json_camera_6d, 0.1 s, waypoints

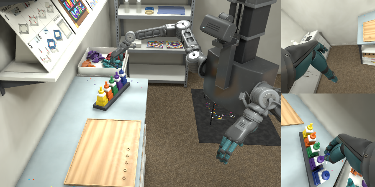R -160 -189 1960, 0 84 54, -94 19 -29, 6, tips 15 36 124, 23 56 126, 6 58 125, -10 43 56. L 324 205 1021, 0 84 54, 81 -31 49, 96, tips 15 12 123, 21 -106 124, 4 -106 125, -13 -107 122. Base. Camera 1103, 0 -84 -54
{"right": {"position": [-0.160, -0.189, 1.960], "rotation": [0.347, 0.510, -0.787, -0.938, 0.189, -0.291], "gripper": 0.006, "thumb": [0.015, 0.036, 0.124], "index": [0.023, 0.056, 0.126], "middle": [0.006, 0.058, 0.125], "ring": [-0.010, 0.043, 0.056]}, "left": {"position": [0.324, 0.205, 1.021], "rotation": [-0.582, -0.438, 0.685, 0.813, -0.310, 0.493], "gripper": 0.096, "thumb": [0.015, 0.012, 0.123], "index": [0.021, -0.106, 0.124], "middle": [0.004, -0.106, 0.125], "ring": [-0.013, -0.107, 0.122]}, "base": [0.000, 0.000, 0.000]}

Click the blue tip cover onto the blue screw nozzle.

{"right": {"position": [-0.144, -0.213, 2.004], "rotation": [0.369, 0.507, -0.779, -0.929, 0.200, -0.311], "gripper": 0.000, "thumb": [0.016, 0.043, 0.121], "index": [0.022, 0.052, 0.124], "middle": [0.005, 0.053, 0.123], "ring": [-0.010, 0.042, 0.056]}, "left": {"position": [0.324, 0.205, 1.020], "rotation": [-0.582, -0.438, 0.685, 0.813, -0.316, 0.488], "gripper": 0.096, "thumb": [0.015, 0.012, 0.123], "index": [0.021, -0.106, 0.124], "middle": [0.004, -0.106, 0.125], "ring": [-0.013, -0.107, 0.122]}, "base": [0.000, 0.000, 0.000]}
